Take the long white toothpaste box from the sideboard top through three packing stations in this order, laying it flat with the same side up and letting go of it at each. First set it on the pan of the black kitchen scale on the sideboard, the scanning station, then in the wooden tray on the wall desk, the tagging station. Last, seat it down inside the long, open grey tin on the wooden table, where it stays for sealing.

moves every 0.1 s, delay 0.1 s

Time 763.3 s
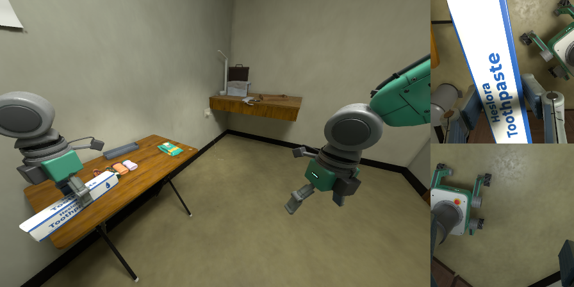C528 R563577308500600500599500516116e600462261 L415572312500600500594500466041e356512249 E490528

hold
hold
hold
hold
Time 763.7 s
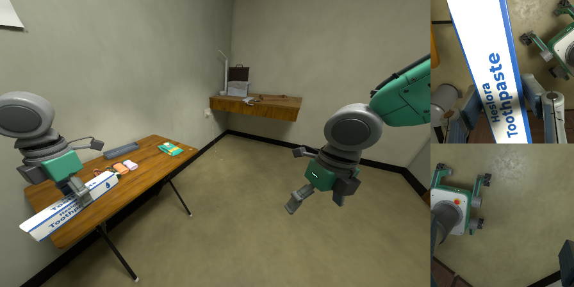C528 R563577308500600500599500516116e601462261 L415573312500600500594500466041e357512250 E490528

B501500500
B504499499
B510498497
B516497496
B521496495
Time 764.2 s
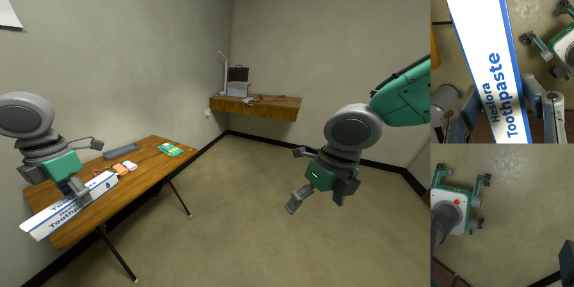C528 R563577308500600500599500516116e601462262 L415573312500600501594500466041e357512251 E490528

B526495494
B531494492
B536493491
B540492489
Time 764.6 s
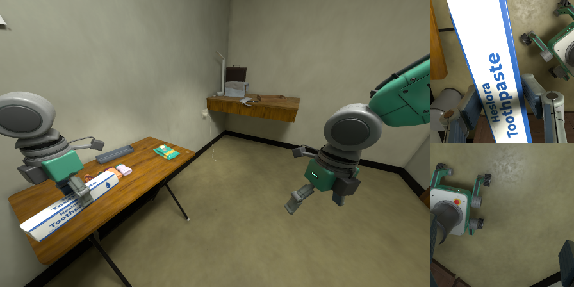C528 R563577309500600500599500516116e601462262 L415573312500600500594500466041e357512250 E490528

B544491488
B549490487
B554489486
B558489485
